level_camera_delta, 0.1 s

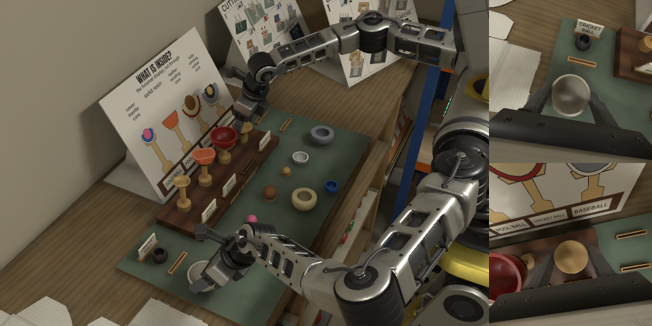R -6 915 1218, -24 96 12, 45 0 89, 64. L -83 949 746, -51 82 26, 46 0 89, 71. Base. Camera 992, 0 65 76, 100 0 0

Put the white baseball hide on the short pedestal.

R500490501500500500500 L500488501500500500495 B500500500
